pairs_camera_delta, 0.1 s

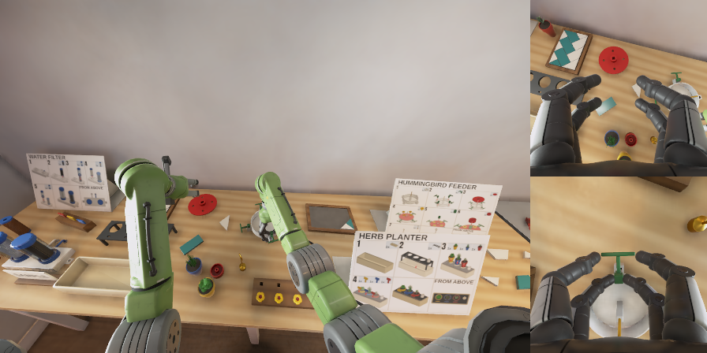R 32 251 767, 9 90 44, -96 19 -20, 46, tips 18 -31 147, 18 30 147, -18 12 147, -18 -13 147. L -284 52 615, -11 17 98, 98 -12 14, 46, tips 18 31 147, 18 -31 147, -18 -33 147, -18 33 147. Base. Camera 767, 0 -76 -65

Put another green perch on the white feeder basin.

R: position x=+0 y=+2 z=+1 rotation rx=+0.4 ry=-0.3 rz=+0.4 grip=+1 thumb thumb_x=+0 thumb_y=+0 thumb_z=+0 index index_x=+0 index_y=+0 index_z=+0 middle middle_x=+0 middle_y=-11 middle_z=-4 ring ring_x=+0 ring_y=+11 ring_z=-4 | L: position x=+0 y=+0 z=+0 rotation rx=-0.1 ry=+0.0 rz=+0.0 grip=-1 thumb thumb_x=+0 thumb_y=+0 thumb_z=+0 index index_x=+0 index_y=+0 index_z=+0 middle middle_x=+0 middle_y=+0 middle_z=+1 ring ring_x=+0 ring_y=+0 ring_z=+0 | base forward=+0 left=+0 turn_left=+0.0
